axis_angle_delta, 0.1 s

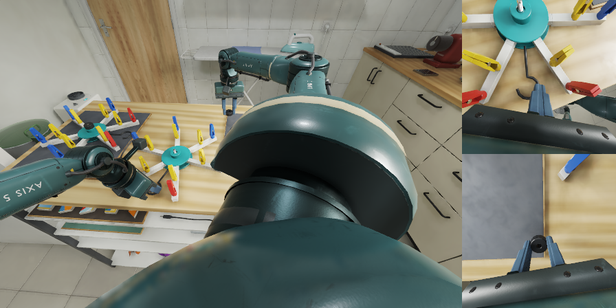R 355 -669 61, 1 -1 -100, 84 54 1, 30. L 392 -243 21, -7 -39 -92, -98 19 -1, 0. Base. Head -65 45. Camera 63 -73 458, 30 -64 -70, -90 -43 0

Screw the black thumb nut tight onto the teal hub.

right position: 1.4 4.9 1.3; rotation: 0.00 0.00 1.00 6.0; gripper: 0.0
left position: 0.0 0.0 -0.4; rotation: 0.91 0.29 -0.31 0.2
